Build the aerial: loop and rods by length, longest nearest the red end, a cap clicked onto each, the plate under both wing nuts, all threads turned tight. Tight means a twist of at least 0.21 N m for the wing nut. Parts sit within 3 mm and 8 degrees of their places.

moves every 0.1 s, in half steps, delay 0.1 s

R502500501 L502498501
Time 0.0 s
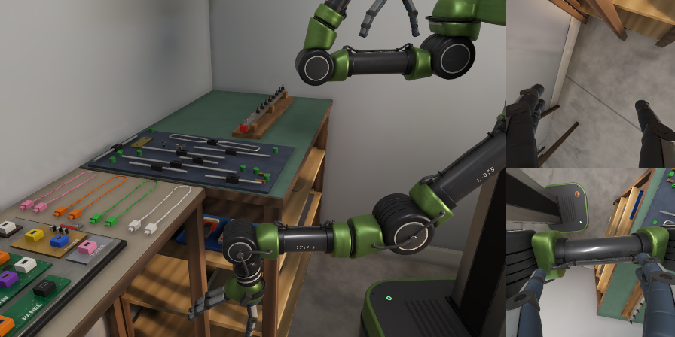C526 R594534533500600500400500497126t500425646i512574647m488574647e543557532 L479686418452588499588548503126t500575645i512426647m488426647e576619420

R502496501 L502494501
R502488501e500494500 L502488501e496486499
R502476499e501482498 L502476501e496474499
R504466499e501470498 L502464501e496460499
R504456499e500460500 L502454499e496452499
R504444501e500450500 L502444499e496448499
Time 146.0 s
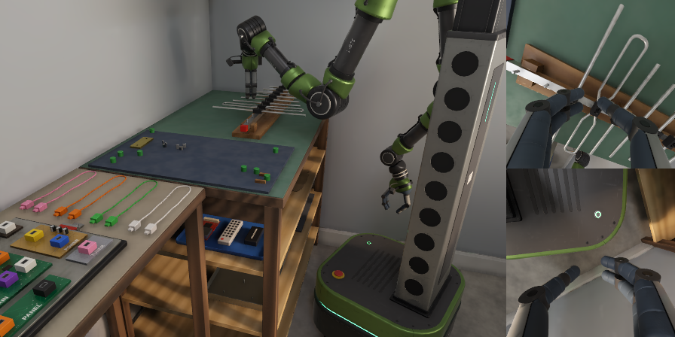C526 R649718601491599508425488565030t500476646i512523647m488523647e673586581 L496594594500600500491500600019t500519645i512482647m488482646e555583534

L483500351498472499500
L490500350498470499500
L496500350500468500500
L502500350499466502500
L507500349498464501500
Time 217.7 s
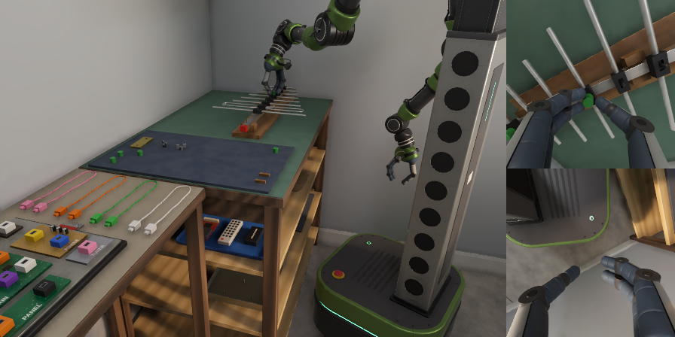C526 R649684602491599508425488565030t500476646i512523647m488523647e673551581 L520602641499600504422502437016t500516646i512484646m488484647e562536568

hold
hold
L502490499
L502482499498500499500t500495500i500505500m500504500
L504478501494500498500i500506500m500505500
L503478503490500497500t500494500i500506500m500505500
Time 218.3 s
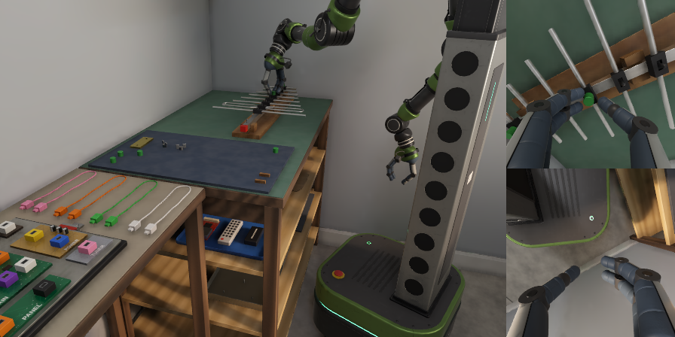C526 R649684602491599508425488565030t500476646i512523647m488523647e673551581 L521601641499600504422502437018t500518646i512483647m488483647e563536568

L505482503t500494500i500506500m500505500
L505488503t500494500i500506500m500505500
L506494502498500499500t500494500i500506500m500505500
Lt500494500i500505500m500506500
Lt500496500m500506500
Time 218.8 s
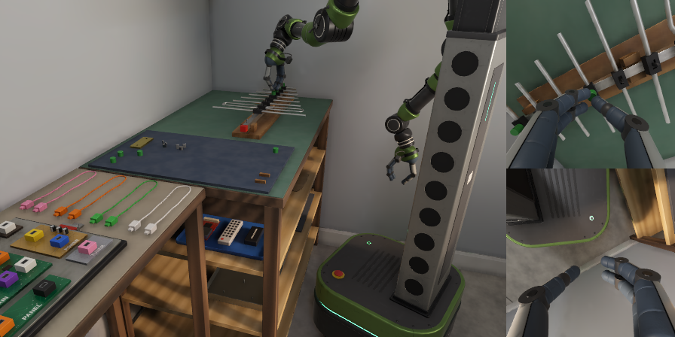C526 R649684602491599508425488565030t500476646i512523647m488523647e673551581 L522598642500600500422500437001t500509646i512492647m488490647e562533571

Lt500497499i500504499m500503499
Lt500496498i500504498m500503498
Lt500495498i500504498m500503498
Lt500496498
Lt500498499i500502499m500501500
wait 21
L499504496
L499510496502500499500
L500516494
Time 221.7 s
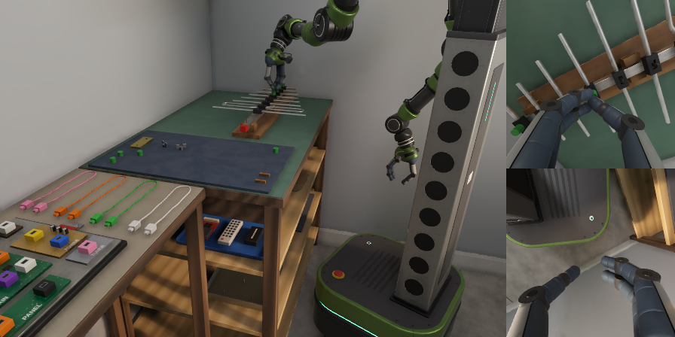C526 R649684602491599508425488565030t500476646i512523647m488523647e673551581 L522598642500600499422500437000t500505645i512496647m488495646e562533572

L502520494
L502528492t500497499i500504499m500503499
L504536493t500494498i500507497m500506498
L504538493t500494498m500507497
L504540493t500494498i500509496
